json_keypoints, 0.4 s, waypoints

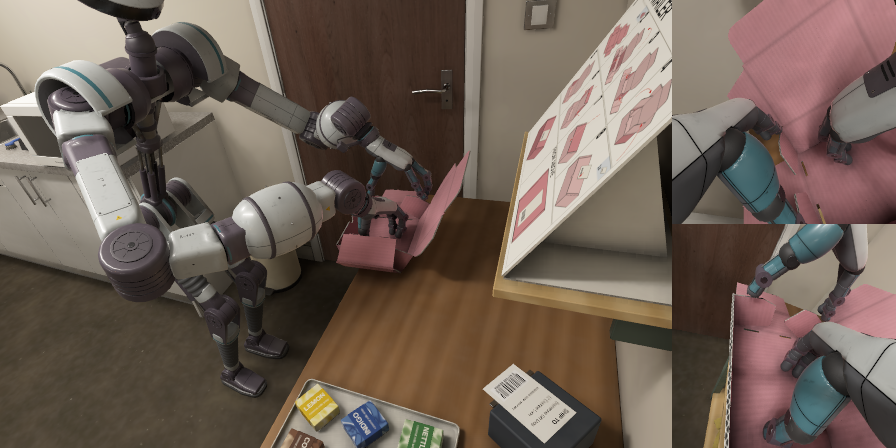R 707 3 862, 0 1 -100, 45 89 1, 77, tips 22 8 153, 30 105 155, 6 106 154. L 715 135 930, 0 0 -100, -99 -10 0, 119, tips 22 20 148, 30 -135 152, 6 -136 151. Base. Camera 1068 -832 1576, -42 70 -58, 90 40 -16
{"right": {"points": [706.6, 2.3, 982.5, 684.6, -39.9, 862.1, 728.6, 46.5, 862.9], "thumb": [21.6, 8.1, 153.0], "index": [30.0, 105.4, 154.8], "middle": [5.9, 105.6, 154.2]}, "left": {"points": [716.0, 134.3, 1049.6, 646.3, 127.5, 929.9, 784.6, 141.7, 929.4], "thumb": [21.8, 19.8, 148.4], "index": [30.1, -134.5, 151.6], "middle": [5.6, -136.4, 150.9]}, "base": [0.0, 0.0, 0.000]}

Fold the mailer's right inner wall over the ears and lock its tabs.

{"right": {"points": [707.8, 2.6, 968.4, 686.0, -39.0, 848.3, 728.5, 44.8, 848.4], "thumb": [20.5, 15.3, 152.9], "index": [29.8, 109.5, 153.8], "middle": [5.8, 109.8, 155.2]}, "left": {"points": [717.5, 134.8, 1043.5, 647.7, 128.0, 923.9, 786.0, 142.0, 923.1], "thumb": [21.9, 19.3, 148.9], "index": [30.5, -139.5, 149.2], "middle": [5.7, -135.9, 151.4]}, "base": [-0.1, 0.0, 0.000]}
